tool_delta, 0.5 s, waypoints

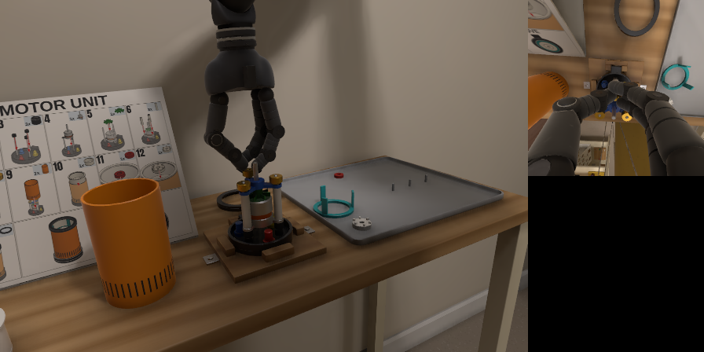R -40 163 562, 0 100 0, 90 0 43, 0, tips 0 -10 173, 15 -3 172, -15 12 176. Base. Camera 307, -2 32 95, 100 7 0

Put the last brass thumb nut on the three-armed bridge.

R499503505500500562500t500496501i500516505m500502500 B500500500
